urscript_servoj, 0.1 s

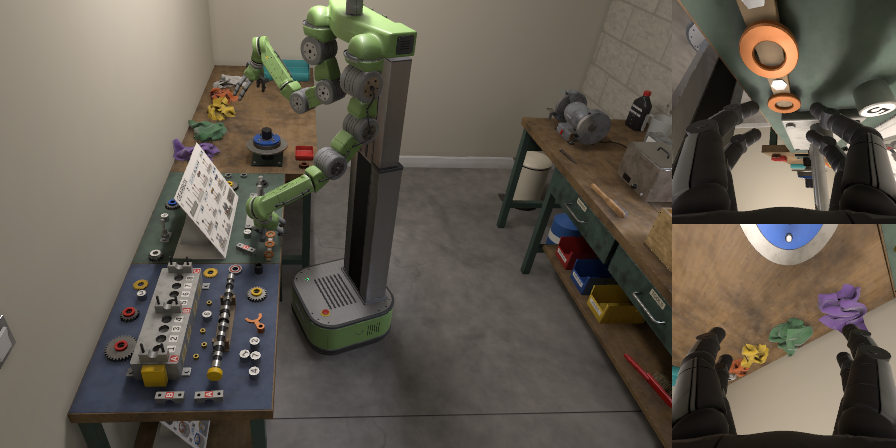R joints 61 -24 71 85 124 142 35, 283 -570 1113, 17 -34 -93, 88 47 -1, 126, tips 18 -74 147, 18 74 147, -18 74 147, -18 -74 147. L joints 12 -4 40 43 160 131 -89, 405 147 834, -30 -53 -79, 87 -50 0, 56, tips 18 36 146, 18 -36 146, -18 -36 146, -18 36 146. Torso joints 824. Base. Camera 849 1705 2023, -34 -74 -58, -92 39 5
servoj([1.0710, -0.4276, 1.2451, 1.4892, 2.1631, 2.4795, 0.6093]) # right
rq_move(0) # right
set_thumb([0.018, -0.074, 0.147]) # right
set_index([0.018, 0.074, 0.147]) # right
set_middle([-0.018, 0.074, 0.147]) # right
set_ring([-0.018, -0.074, 0.147]) # right
servoj([0.2027, -0.0755, 0.7057, 0.7511, 2.7917, 2.2944, -1.5480]) # left
rq_move(142) # left
set_thumb([0.018, 0.036, 0.146]) # left
set_index([0.018, -0.036, 0.146]) # left
set_middle([-0.018, -0.036, 0.146]) # left
set_ring([-0.018, 0.036, 0.146]) # left
set_torso([0.824])
set_base([0.000, 0.000, 0.0000])

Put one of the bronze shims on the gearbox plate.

servoj([0.2021, -0.0678, 0.6877, 0.7500, 2.8059, 2.2685, -1.5357]) # left
rq_move(141) # left
set_base([0.000, 0.000, 0.0001])
